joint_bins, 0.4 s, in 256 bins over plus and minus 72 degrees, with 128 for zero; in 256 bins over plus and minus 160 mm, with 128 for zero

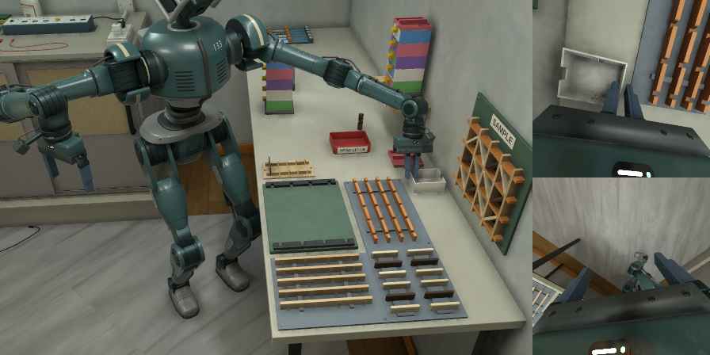R joints 108 90 -86 104 -85 111 -101, 343 -488 246, 0 0 -100, -90 -43 -1, 110. L joints 65 44 -55 43 78 -73 -39, 626 441 40, 29 -18 -94, -52 -85 0, 12. Torso joints 364. Base. Camera 1427 -649 960, -67 45 -59, 57 82 -1

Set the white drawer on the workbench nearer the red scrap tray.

128 128 128 128 128 128 128 255 128 126 128 124 128 130 126 28 128 128 128 128
